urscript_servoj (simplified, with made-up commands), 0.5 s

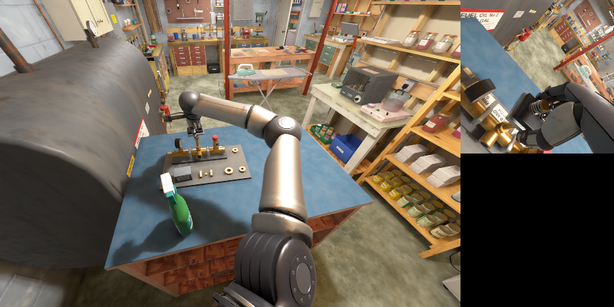R joints 135 71 48 85 -109 -72 60, 532 -464 175, 0 0 -100, 68 -73 0, 42, tips 11 12 105, 18 66 105, 3 68 105, -10 69 102. Torso joints 808. Base. Head -57 43. Camera 98 -70 577, 39 -61 -69, -84 -54 0
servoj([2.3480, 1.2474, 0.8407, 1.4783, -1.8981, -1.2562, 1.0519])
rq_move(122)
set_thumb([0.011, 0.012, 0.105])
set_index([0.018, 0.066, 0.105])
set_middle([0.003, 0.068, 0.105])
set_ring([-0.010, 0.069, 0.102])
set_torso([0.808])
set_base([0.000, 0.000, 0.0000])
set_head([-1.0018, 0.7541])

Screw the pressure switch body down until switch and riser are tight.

servoj([2.3212, 1.1905, 0.8429, 1.4519, -1.9191, -1.3492, 1.2471])
rq_move(168)
set_thumb([0.019, 0.038, 0.098])
set_index([0.017, 0.053, 0.103])
set_middle([0.003, 0.059, 0.104])
set_ring([-0.011, 0.066, 0.102])
set_head([-1.0000, 0.7536])
